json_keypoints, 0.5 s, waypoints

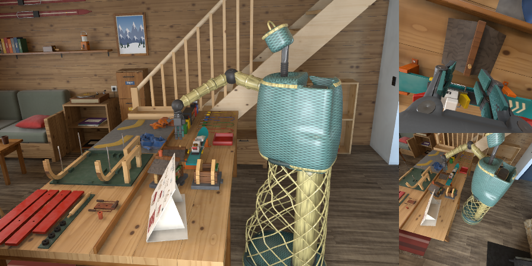R 811 -59 164, 0 0 -100, 31 -95 0, 52. Base. Camera -394 1870 951, 45 -83 -32, -89 -46 -4
{"arm": {"points": [811.3, -58.4, 283.8, 799.8, -24.5, 163.8, 821.7, -92.6, 163.8]}, "base": [0.0, 0.0, 0.000]}

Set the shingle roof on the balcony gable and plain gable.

{"arm": {"points": [820.1, -67.1, 254.1, 808.6, -34.5, 133.8, 832.8, -101.8, 134.5]}, "base": [0.1, 0.0, 0.000]}
